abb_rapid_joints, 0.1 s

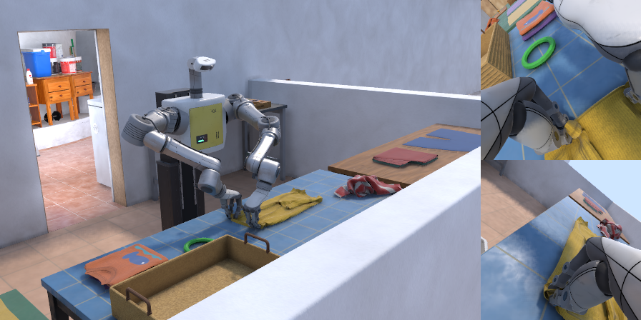R joints 79 73 -102 115 136 -29 -71, 514 -223 19, 0 14 -99, 0 99 14, 0, tips 17 40 135, 26 52 135, 2 53 136, -11 50 131. L joints 88 0 -86 48 108 -51 -32, 654 -232 18, 0 14 -99, 1 99 14, 0, tips 17 -42 135, 26 -55 136, 7 -56 136, -11 -52 131. Torso joints 677. Base. Camera 1877 -1523 810, -68 68 -28, 71 70 -3
T_ROB_R: MoveAbsJ [79.5,73.0,-101.5,114.6,135.8,-29.1,-71.0], vmax, fine, tool0;
T_ROB_R: g_MoveTo 0.0;
T_ROB_R: Set_thumb [16.6,39.7,135.5];
T_ROB_R: Set_index [26.0,52.5,135.2];
T_ROB_R: Set_middle [2.5,53.3,135.8];
T_ROB_R: Set_ring [-11.2,50.0,131.0];
T_ROB_L: MoveAbsJ [87.7,-0.4,-85.7,48.5,107.6,-50.6,-32.3], vmax, fine, tool0;
T_ROB_L: g_MoveTo 0.0;
T_ROB_L: Set_thumb [17.0,-41.7,134.8];
T_ROB_L: Set_index [26.0,-54.7,135.9];
T_ROB_L: Set_middle [6.9,-56.0,135.6];
T_ROB_L: Set_ring [-11.2,-51.7,131.1];
Set_torso [677.1];
Set_base [0.0,0.0,0.0];

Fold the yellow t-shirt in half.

T_ROB_R: MoveAbsJ [81.6,73.2,-103.1,115.8,134.3,-28.5,-68.7], vmax, fine, tool0;
T_ROB_R: g_MoveTo 0.5;
T_ROB_R: Set_thumb [22.4,81.4,114.5];
T_ROB_R: Set_index [17.9,30.6,123.8];
T_ROB_R: Set_middle [5.6,40.4,129.0];
T_ROB_R: Set_ring [-11.0,51.0,130.8];
T_ROB_L: MoveAbsJ [88.4,1.6,-86.6,51.9,108.1,-48.9,-30.5], vmax, fine, tool0;
T_ROB_L: Set_thumb [21.7,-80.2,114.1];
T_ROB_L: Set_index [18.9,-31.9,125.0];
T_ROB_L: Set_middle [5.5,-43.2,128.8];
T_ROB_L: Set_ring [-11.2,-52.2,131.0];
